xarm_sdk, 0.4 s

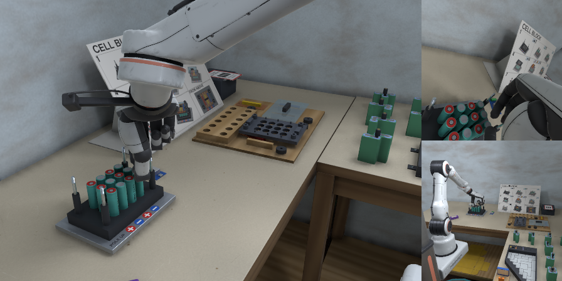R 654 34 87, 5 -4 -100, 77 -64 7, 7, tips 24 46 154, 25 87 157, 9 61 105, -14 56 91, -31 57 82. Base. Camera 173 497 469, 51 -74 -44, -83 -56 0
arm.set_servo_cartesian([654.3, 34.3, 87.3, 176.2, -0.1, 50.2])
arm.set_gripper_position(41)
arm.move_thumb(24.2, 46.4, 154.5)
arm.move_index(24.9, 87.2, 156.6)
arm.move_middle(9.1, 61.2, 105.0)
arm.move_ring(-13.8, 55.8, 91.5)
arm.move_little(-31.2, 57.3, 82.2)
base.move(0.0, 0.0, 0.0)

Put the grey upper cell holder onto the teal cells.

arm.set_servo_cartesian([654.5, 34.1, 107.1, 176.3, 0.0, 50.2])
arm.set_gripper_position(39)
arm.move_thumb(24.3, 46.0, 154.4)
arm.move_index(24.7, 86.8, 156.4)
arm.move_middle(9.0, 61.7, 104.8)
arm.move_ring(-13.8, 56.8, 93.5)
arm.move_little(-30.8, 56.2, 83.6)
